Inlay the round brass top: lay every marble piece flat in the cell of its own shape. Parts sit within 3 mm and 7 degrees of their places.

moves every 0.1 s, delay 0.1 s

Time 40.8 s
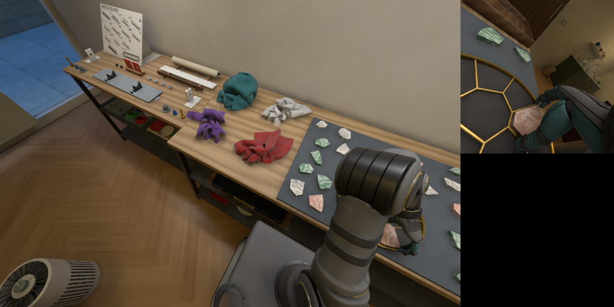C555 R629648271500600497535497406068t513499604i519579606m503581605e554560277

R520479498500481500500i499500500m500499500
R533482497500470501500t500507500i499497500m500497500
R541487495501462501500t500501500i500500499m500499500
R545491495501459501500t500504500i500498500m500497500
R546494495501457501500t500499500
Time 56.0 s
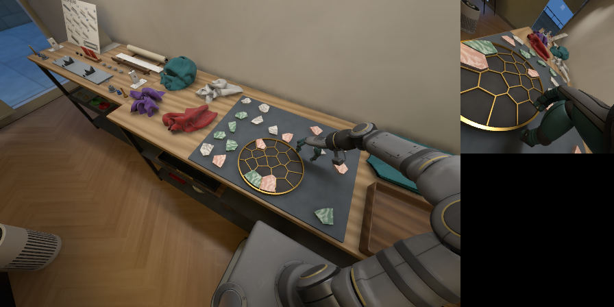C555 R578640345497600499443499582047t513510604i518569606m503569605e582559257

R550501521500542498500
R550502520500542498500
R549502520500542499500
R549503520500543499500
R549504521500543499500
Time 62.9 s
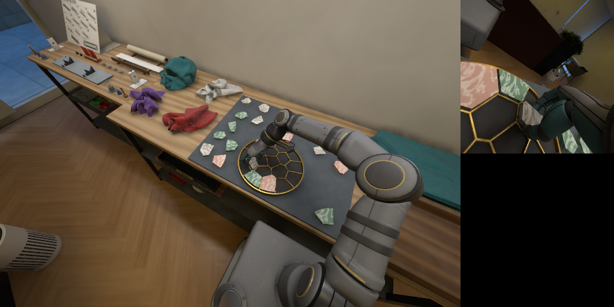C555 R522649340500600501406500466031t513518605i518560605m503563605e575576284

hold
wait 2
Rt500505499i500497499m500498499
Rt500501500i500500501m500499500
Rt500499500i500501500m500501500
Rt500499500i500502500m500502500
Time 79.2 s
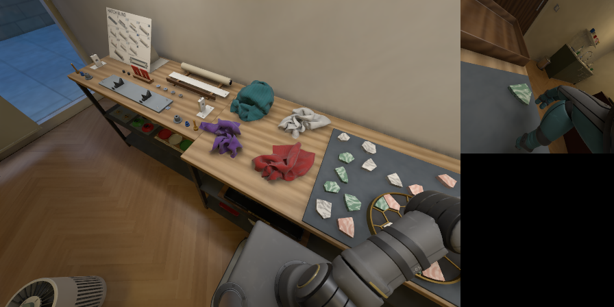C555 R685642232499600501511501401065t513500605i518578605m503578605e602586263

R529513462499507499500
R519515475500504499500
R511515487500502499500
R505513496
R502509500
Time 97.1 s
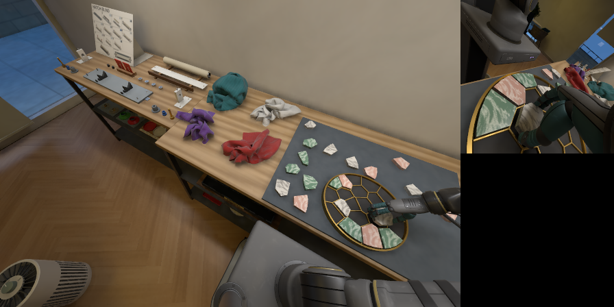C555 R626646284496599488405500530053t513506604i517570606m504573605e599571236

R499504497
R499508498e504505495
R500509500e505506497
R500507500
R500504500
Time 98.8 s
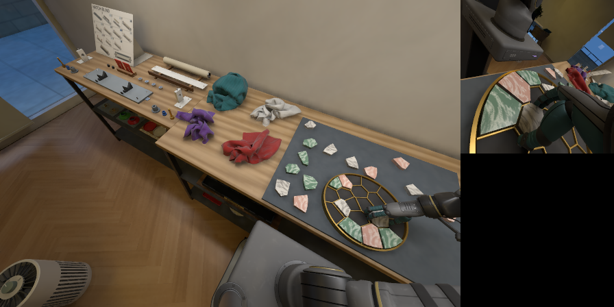C555 R625650284496600491404499528061t513502604i518574606m504577605e601572235

R499490504500501500500m500499500
R496482510500503500500t500502500i500499500m500498500
R489479527501508499500t500505500m500499500
R482481545501513499500t500502500i500499500m500499500
R476486559501517498500t500503500i500499500m500499500
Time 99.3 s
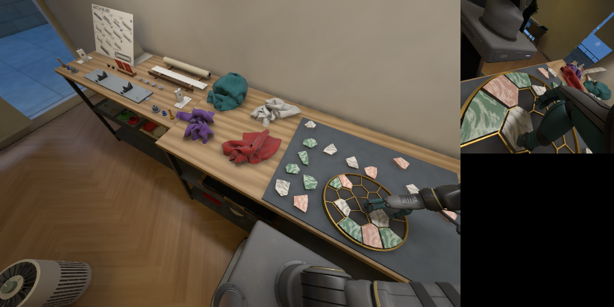C555 R622643292497600492407500537058t513505604i518575606m504576605e598569237

R474490564501519498500t500499500i500500499
R473493566502520498500
R473495567502520498500i500501500
R473497567503520498500
R474499568503520498500
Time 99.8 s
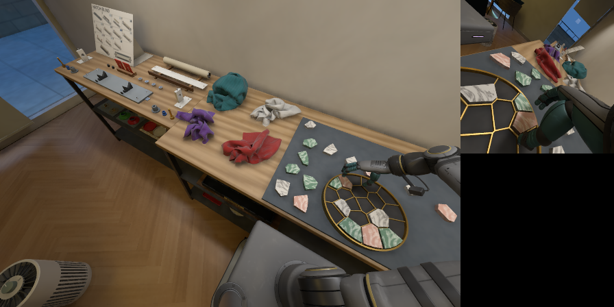C555 R608640326498600495425502566058t513504604i518575605m504575605e595567248

R474501568503521498500
R474503567502521498500
R473504566502520498500
R474506565503519499500
R477509559503518499500
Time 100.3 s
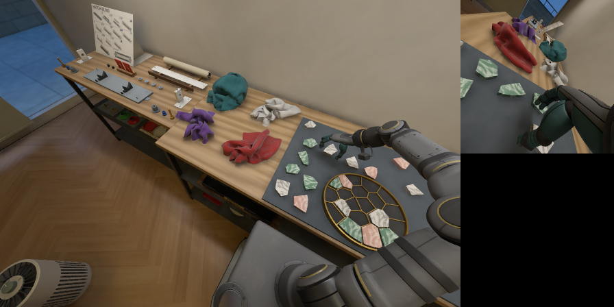C555 R597642354499600498447501584058t513504604i518575605m504575605e590570264

R481511550502515499500
R487514535502511499500
R492516521502507499500
R497515509
R499512503
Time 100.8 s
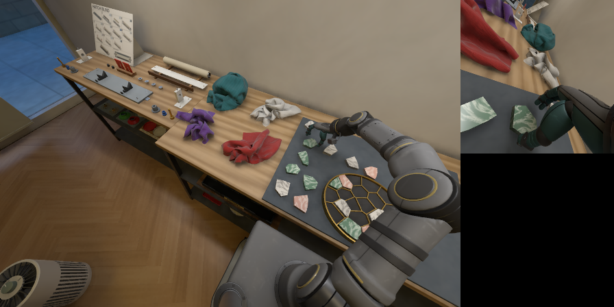C555 R591648369499600500461500592058t513504604i518575605m504575605e586575274

hold
hold
R501500500
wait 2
R500504500
R500509500
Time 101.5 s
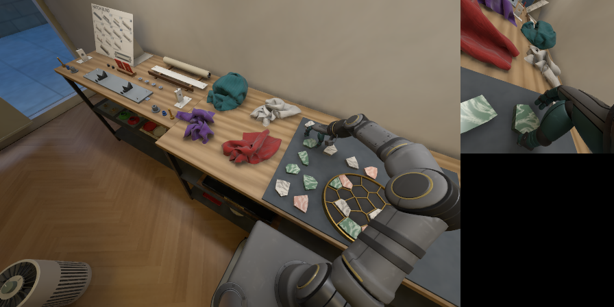C555 R591650369500600500461499592058t513504604i518575605m504575605e587576275

R500510500499499500500
R500507500t500503500i500498500m500497500
R501503499t500508500i500492500m500492500
Rt500512500i500489500m500488500
Rt500511500i500489500m500488500
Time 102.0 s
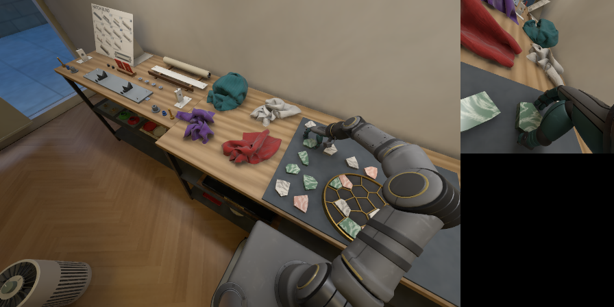C555 R591653369500600500460500592046t513510605i518569606m504568606e587577276

R500500500t500502500i500499500m500499500
Rt501505499i500498499
Rt501510499i500496499m500501499
Rm500498499
R500498500t500511499i500492500m500495499
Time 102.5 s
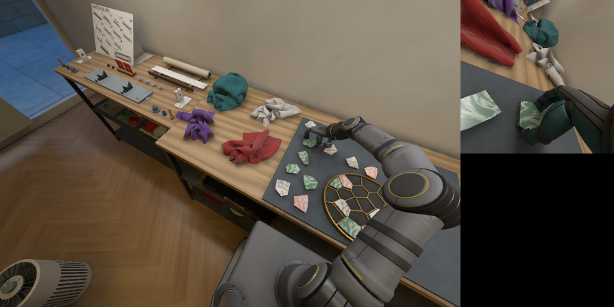C555 R591653369500600500460500592042t513513604i518568605m504567605e587577276

R500490499i500491499
R501482496
R505476481501502500500t501511498
R509474463500504500500
R513477445500505500500
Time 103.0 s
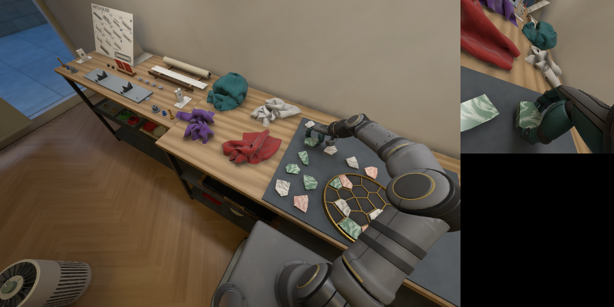C555 R592647365500600500462500592041t512512605i518567605m504566605e587570269

R515482435500505500500
R516487430500506500500
R516490429499506500500
R516492428499506500500
R516494428499506501500
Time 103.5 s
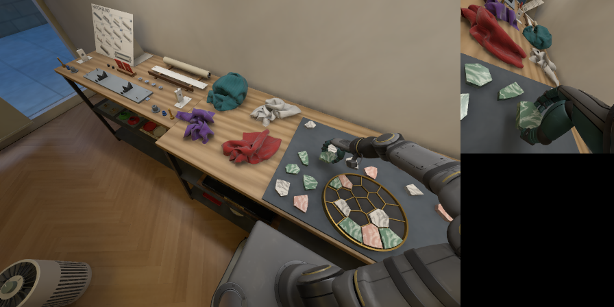C555 R599640335501600501471500596041t513512604i518567605m504566605e581555245

R516496428499506501500
R516498428499506501500
R516501429499506500500
R516503432500505500500
R514506442500505501500
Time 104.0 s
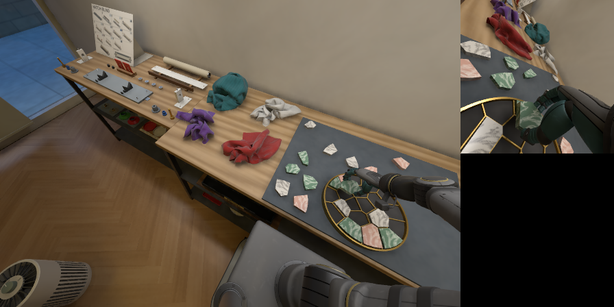C555 R606639302501600500480500598041t513512604i518567605m504566605e564548234

R511509453500504501500
R507512469
R504513483499501500500
R502512493
R501510498
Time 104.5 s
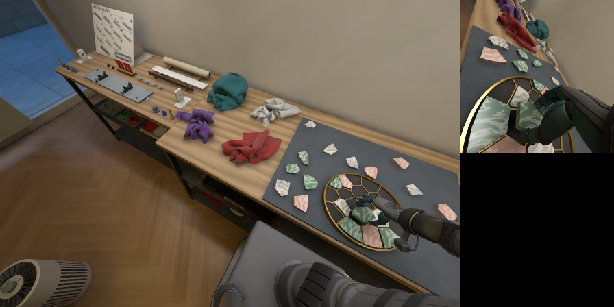C555 R610644286500600500485500599041t513512604i518567605m504566605e564548232

hold
hold
hold
R501501503493501499500
R501502505487502498500
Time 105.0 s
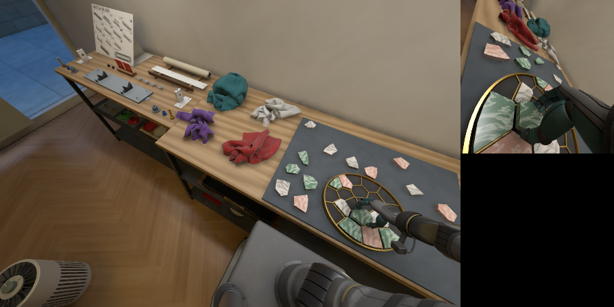C555 R610646285500600499485501599041t513512604i518567605m504566605e565548231

R501503505488501498500
R501504503
R501505501
R501505500
R500504500
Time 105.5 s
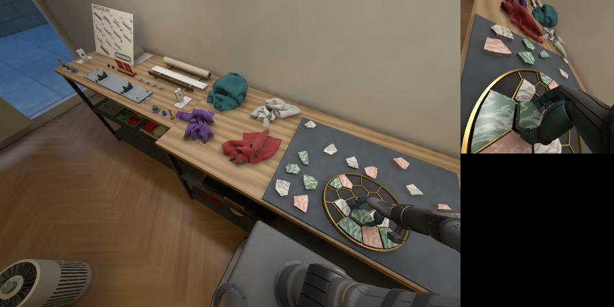C555 R610648286502599487486513598041t513512604i518567605m504566605e567548233

R500503500
hold
hold
hold
Rt501509499i499494499m500497499
R501500501t500503500i500498500m500499500
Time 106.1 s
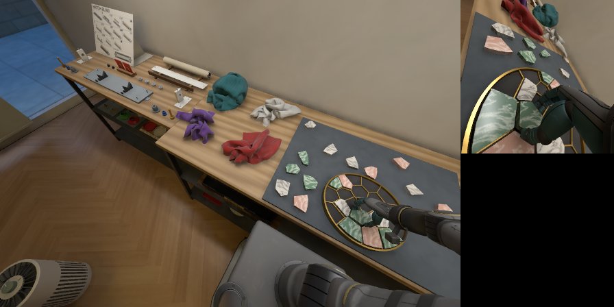C555 R610649286502599487486513598041t513512604i518567605m504566605e567549232

Rt500499500i500501500m500501500
Rt500499500i500501500m500502500
Rt500498500i500502500m500502500
Rt500498500i500503500m500503500
Rt500497500i500502500m500503500
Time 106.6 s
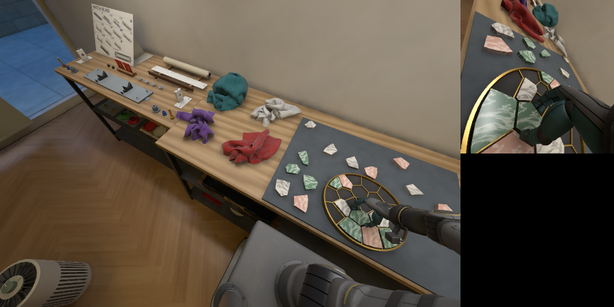C555 R610649286502599487486513598048t512509604i518570605m504569605e568549232

hold
R501498501500501500500
R506491504501503500500m500501500
R513483510501507499500t500498500i500502500m500503500
R528481521502515498500t500496500i500504500m500504500
R541484533503522497500
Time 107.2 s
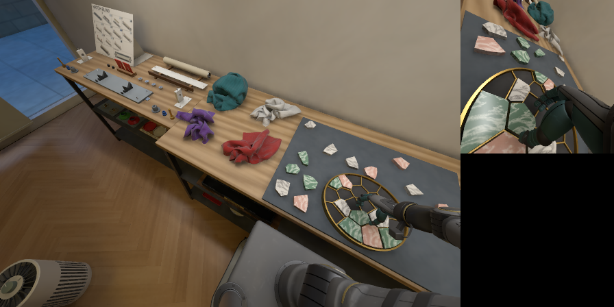C555 R617643291502599489499511599054t512506604i518573605m503573605e567548233

R550488540504527496500i500502500
R554492543504529496500
R555495544504530496500
R555497544504530496500
R555498544505530496500
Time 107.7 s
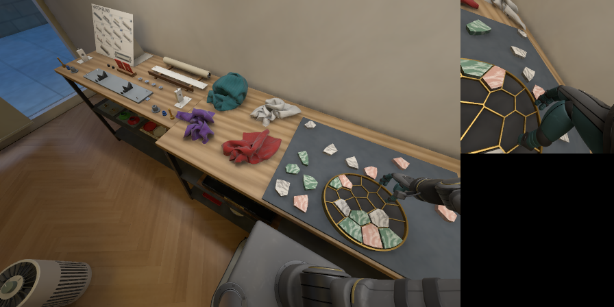C555 R639640309502600493540506592057t512504604i518574605m503574605e579554242

R555499544505530496500
R555501543505530496500
R555503543505530496500
R555504543505530497500
R553506542505529497500
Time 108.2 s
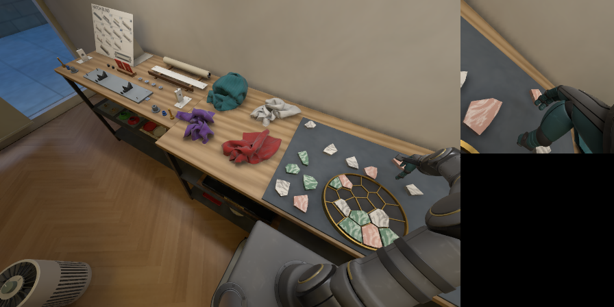C555 R664641329504600499578498563057t512504604i518574605m503574605e587567265

R547508538504526498500
R540511532503522498500
R528514523503515498500
R518516515502510498500
R509515507
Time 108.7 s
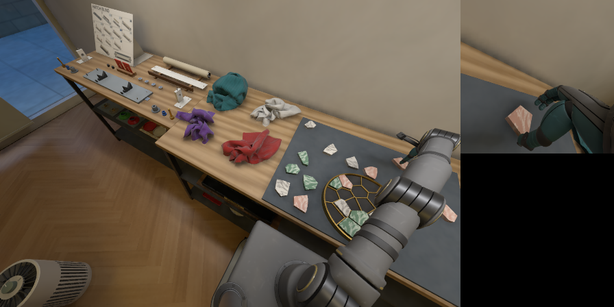C555 R681647343506600502594494535057t512504604i518574605m503574605e594595279

R504513503
R501508500
hold
hold
R500500500
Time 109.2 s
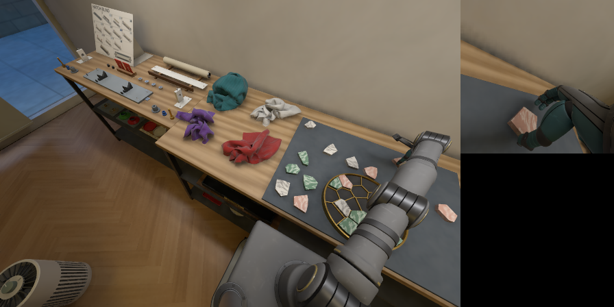C555 R682650343507600502594493534057t512504604i518574605m503574605e595600280

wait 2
R500505500
R500509500
R500511500
R500508500t500503500i500496500m500497500
Rt500509500i500491500m500492500
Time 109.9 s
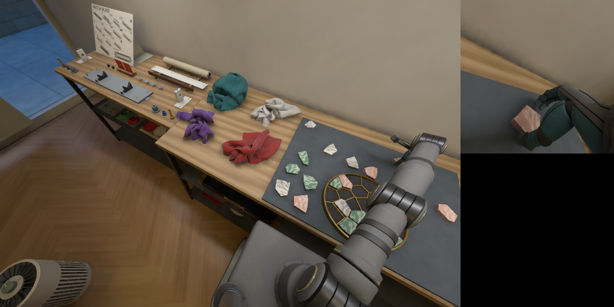C555 R682653343507600502594493534057t512504604i518574605m503574605e595601280

Rt500513500i500487500m500488500
Rt500512500i500489500m500489500
Rt500502500i500499500m500501500
Rt500505499i500500499m500501499
R500499500t501510499i500498500m500500499
R500492500t501509499i500496500m500497499
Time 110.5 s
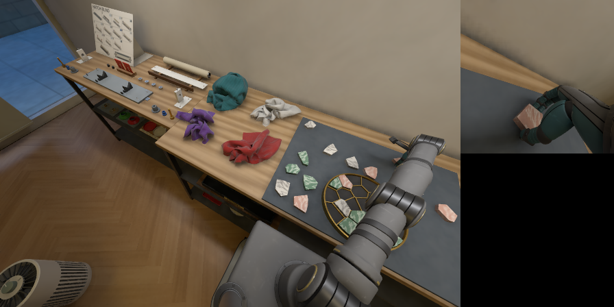C555 R682654343507600502594493534042t513512604i518565605m503568605e595601280

R499484499t501510499i500492499m500493499
R492479493500501500500t500510499
R483478487500502500500
R473479480500503500500
R461481471500504500500t500512498
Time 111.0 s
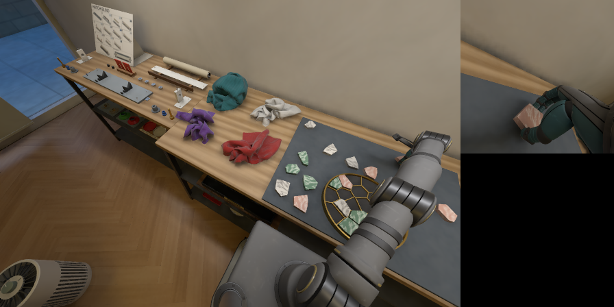C555 R677645339507600502594493532040t513513605i518564605m503566605e589585279

R452484463500505501500
R447488459500506501500
R446491458499507501500
R446493458499507501500
R446495458499506501500
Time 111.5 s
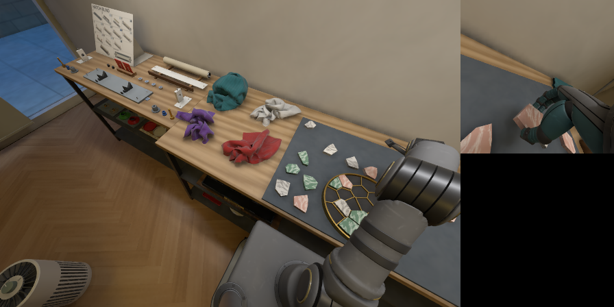C555 R656640324507600503597492524040t513513605i518564605m503566605e567560272

R446497458499506501500
R447500459499506501500e460477469
R449502461499506500500e465481466
R454505464499506500500
R462509470498505500500
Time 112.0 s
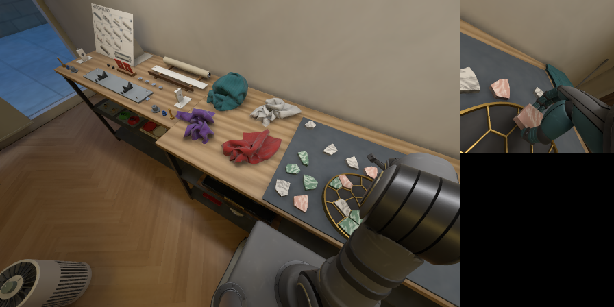C555 R629639303507600502599492515040t513513605i518564605m503566605e549549258

R473511478
R485512488499502500500
R494512494
R499511498
R500508500
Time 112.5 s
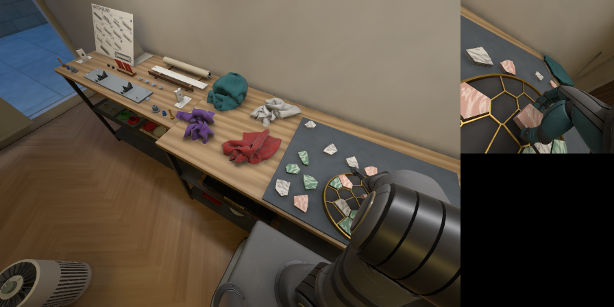C555 R622645297507600501599493512040t513513605i518564605m503566605e544549257

hold
R501501500
hold
hold
hold
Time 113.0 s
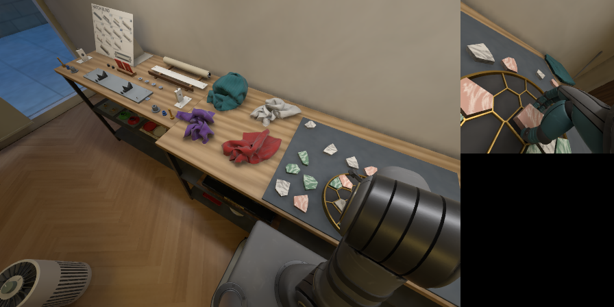C555 R622646297507600501599493512040t513513605i518564605m503566605e543550259

R502501500499499504500
R503502501498498507500
R503504501499498506500
R502506501
R501507500500499501500
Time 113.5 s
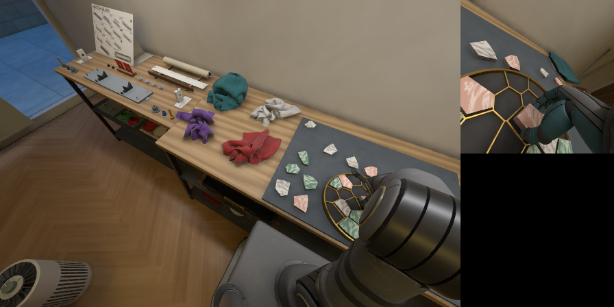C555 R622648298501600500599499514040t513513605i518564605m503566605e548549257

R501506500
R501505500
hold
hold
hold
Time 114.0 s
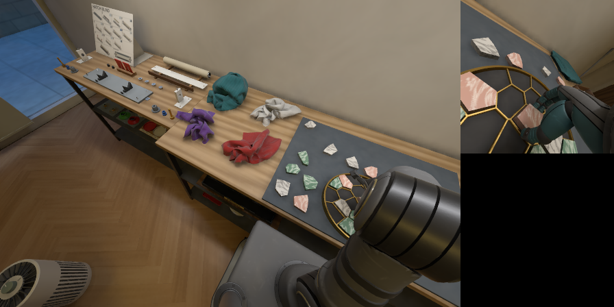C555 R622650298500600500599500514040t513513605i518563605m503566605e548550260

R501500500t499509499i499495500m500496500
Rt500503500i500498500m500499500
Rt500499500i500501500m500501500
Rt500499500i500501500m500501500
Rt500498500i500502500m500502500
Rt500498500i500503500m500503500
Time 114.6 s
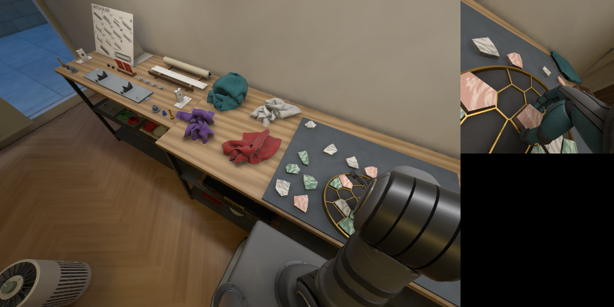C555 R622650298500600500599500514043t513510605i518565605m503567605e548550260

Rt500498500
Rt500498500
R501499500t500499500i500502500
R502491500i500502500
R506483502t500498500i500504500m500502500
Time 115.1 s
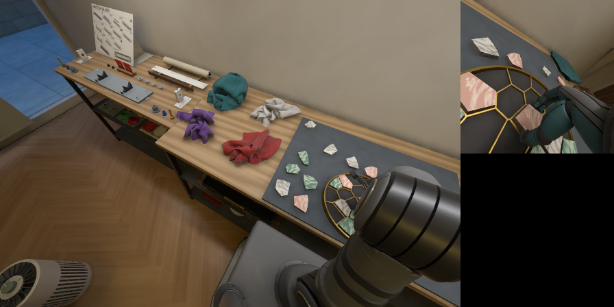C555 R622649297500600499599500514048t513508605i518568605m503570605e549550259

R521478506
R539479511
R554483515500499500500
R561489516
R564495517501498500500
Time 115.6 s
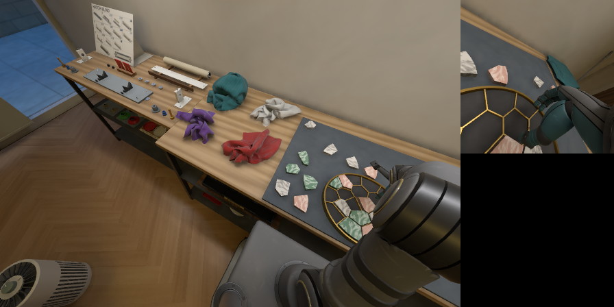C555 R640640303500600499599500515052t513507605i518571605m503572605e558552261

R564499517
R563504517
R560507516500499500500
R552511514
R541514511501499500500
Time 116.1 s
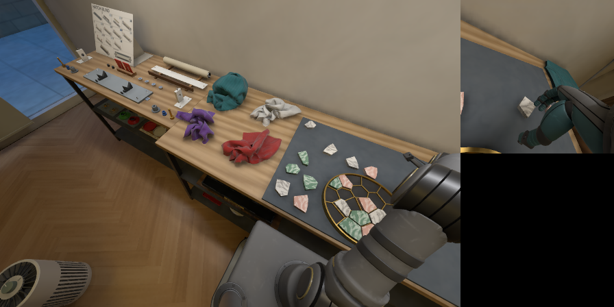C555 R668642310499600499599501517052t513506605i518571605m503572605e579564270

R527516507501499499500
R515516504
R505514502
R502511500
hold
